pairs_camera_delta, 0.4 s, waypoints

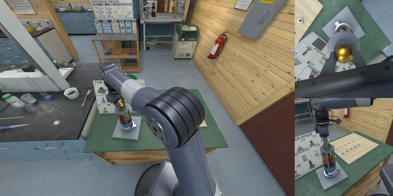R -160 41 591, 0 67 75, -46 66 -59, 39. Base. Head 33 49. Camera 774, 0 -66 -75

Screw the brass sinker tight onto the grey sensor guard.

position x=+0 y=+0 z=+0 rotation rx=+0.0 ry=-0.3 rz=-0.4 grip=+11 | base forward=+0 left=+0 turn_left=+0.0 | head pan=-0.1 tilt=+0.0
